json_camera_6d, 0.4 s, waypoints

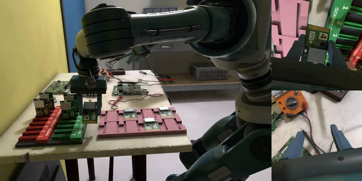R -16 -160 1277, -54 56 63, 61 -26 75, 58. L -153 70 795, -3 93 37, -100 -1 -5, 49. Base. Camera 1116, -2 -94 -33
{"right": {"position": [-0.016, -0.160, 1.277], "rotation": [-0.580, -0.790, 0.196, 0.606, -0.258, 0.753], "gripper": 0.058}, "left": {"position": [-0.153, 0.070, 0.795], "rotation": [0.041, 0.370, -0.928, -0.999, -0.014, -0.049], "gripper": 0.049}, "base": [0.000, 0.000, 0.000]}

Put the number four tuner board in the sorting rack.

{"right": {"position": [-0.016, -0.160, 1.277], "rotation": [-0.582, -0.789, 0.197, 0.605, -0.258, 0.754], "gripper": 0.058}, "left": {"position": [-0.196, 0.061, 0.799], "rotation": [0.013, 0.728, -0.685, -0.997, -0.043, -0.065], "gripper": 0.039}, "base": [0.000, 0.000, 0.000]}
